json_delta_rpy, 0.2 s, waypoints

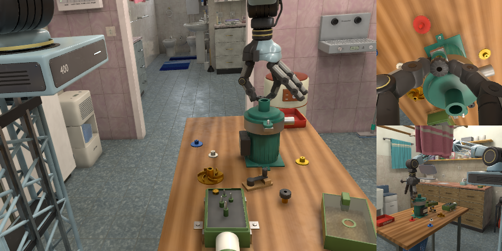R 643 261 190, 0 -1 -100, 90 -43 0, 22, tips 0 -24 177, 30 126 156, 0 22 180, -30 126 156. Base. Camera 486 -658 488, -8 92 -39, 100 6 -7

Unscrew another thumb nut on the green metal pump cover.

{"arm": {"position": {"x": -0.3, "y": 1.3, "z": -1.2}, "rotation": {"roll": 0.4, "pitch": 0.3, "yaw": 21.5}, "grip": 0.05, "thumb": {"thumb_x": 0.0, "thumb_y": 1.0, "thumb_z": -2.0}, "index": {"index_x": 0.0, "index_y": -0.2, "index_z": 0.2}, "middle": {"middle_x": 0.0, "middle_y": -4.0, "middle_z": -3.0}, "ring": {"ring_x": 0.0, "ring_y": 0.1, "ring_z": -0.1}}}
